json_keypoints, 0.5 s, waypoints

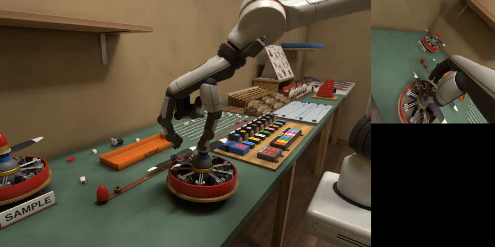R 415 411 138, 0 0 -100, 89 46 0, 37, tips 26 38 176, 34 97 178, 9 97 177, -14 57 94, -30 55 84. Base. Camera 111 821 334, 59 -76 -29, -79 -62 1
{"arm": {"points": [414.3, 411.0, 257.6, 389.2, 397.5, 137.5, 440.3, 423.7, 137.6], "thumb": [25.9, 38.1, 176.2], "index": [33.7, 96.7, 177.6], "middle": [9.1, 96.9, 177.5], "ring": [-14.3, 56.6, 94.1], "little": [-30.1, 55.4, 84.3]}, "base": [0.0, 0.0, 0.000]}

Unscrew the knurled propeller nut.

{"arm": {"points": [397.0, 383.1, 256.3, 370.0, 368.4, 136.5, 423.8, 396.2, 136.2], "thumb": [19.1, 35.0, 176.6], "index": [33.8, 97.3, 177.6], "ring": [-14.4, 56.6, 94.2], "little": [-29.7, 55.5, 84.2]}}
